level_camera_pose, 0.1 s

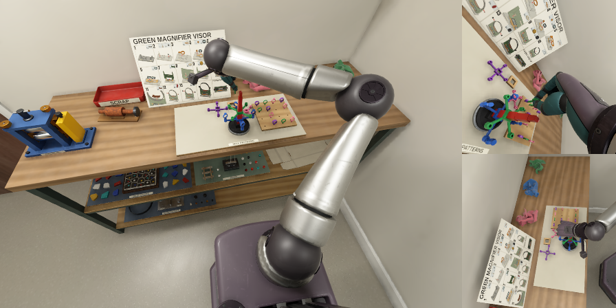R 15 440 622, 41 90 13, -20 -5 98, 0, tips 15 42 124, 17 51 126, 7 45 63, -10 43 56, -22 42 51. Base. Camera 642, 0 82 57, 100 0 0
R504610406541590513480495598000t500500500i500500500m500500500r500500500l500500500 B500500500

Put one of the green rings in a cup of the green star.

R498618405540591513480495598000t501509497i501492497l501499500
